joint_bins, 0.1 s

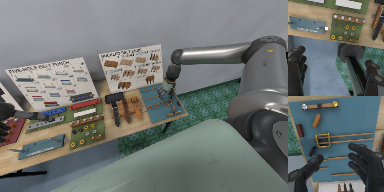R joints 100 61 -117 110 -70 -2 52, 465 -344 122, 1 2 -100, 8 100 2, 54, tips 0 -37 145, 23 35 147, 0 35 147, -23 35 147. L joints 153 61 -136 128 -83 28 -123, 399 338 348, 0 0 -100, 0 -100 0, 126, tips 0 76 145, 23 -74 147, 0 -74 147, -23 -74 147. Torso joints 792. Base. Head -22 54. Camera 122 -28 709, 54 -22 -81, -37 -93 0

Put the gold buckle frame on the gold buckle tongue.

123 133 126 124 133 126 119 109 128 128 128 128 128 128 128 128 128 128 128 128 128 128 128 128 128 128 128 255 128 128 128 128 128 128 128 128 128 128 128 128 128 128 128 128 128 128
